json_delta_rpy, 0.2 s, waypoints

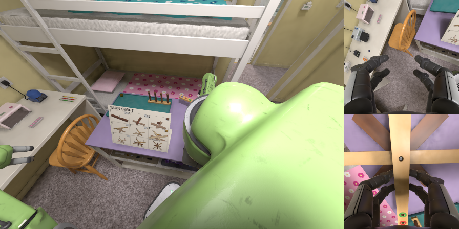R 311 -732 96, 0 0 -100, -15 99 0, 25, tips 18 -20 145, 18 21 146, -18 21 146, -18 -20 146. L 599 193 406, 57 0 -82, -54 -75 -38, 56, tips 18 36 146, 18 -36 146, -18 -36 146, -18 36 146. Base. Head -50 52. Camera 81 -61 816, 39 -47 -79, -77 -64 0

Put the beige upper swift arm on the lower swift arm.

{"right": {"position": {"x": 0.5, "y": -0.5, "z": -8.5}, "rotation": {"roll": 0.1, "pitch": 0.1, "yaw": 0.0}, "grip": 0.08, "thumb": {"thumb_x": 0.0, "thumb_y": 29.1, "thumb_z": -15.4}, "index": {"index_x": 0.0, "index_y": -43.9, "index_z": -27.0}, "middle": {"middle_x": 0.0, "middle_y": -43.9, "middle_z": -27.0}, "ring": {"ring_x": 0.0, "ring_y": 42.1, "ring_z": -24.1}}, "left": {"position": {"x": -0.2, "y": 0.2, "z": 0.1}, "thumb": {"thumb_x": 0.0, "thumb_y": 0.1, "thumb_z": 0.0}, "index": {"index_x": 0.0, "index_y": -0.3, "index_z": 0.0}, "middle": {"middle_x": 0.0, "middle_y": -0.3, "middle_z": 0.0}, "ring": {"ring_x": 0.0, "ring_y": 0.3, "ring_z": 0.0}}}
